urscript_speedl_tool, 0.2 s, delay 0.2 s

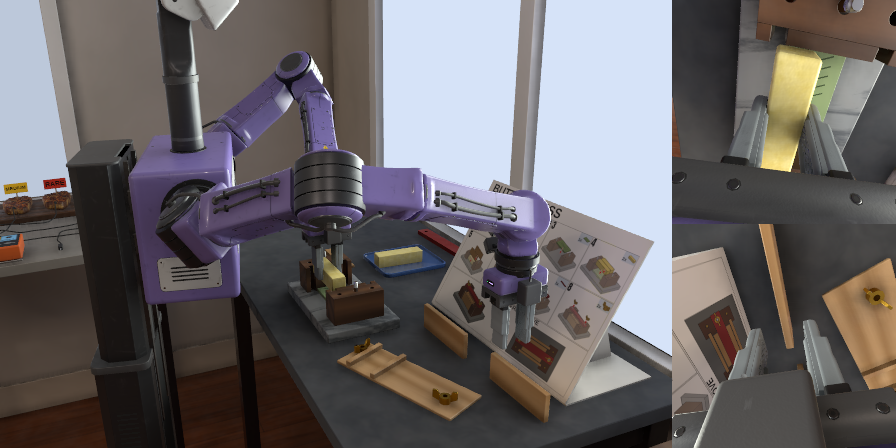R 275 544 955, 0 100 0, -92 0 -40, 36. L -35 559 1280, 0 100 0, 93 0 37, 31. Base. Camera 651, -1 33 94, 100 3 0

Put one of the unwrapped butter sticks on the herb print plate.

speedl(in_tool([0.000, 0.000, 0.000, 0.00, 0.00, 0.00]), a=5) # right
rq_move(157) # right
speedl(in_tool([0.000, 0.002, 0.051, 0.00, 0.00, 0.02]), a=5) # left
rq_move(174) # left
set_base([0.000, 0.000, 0.00])
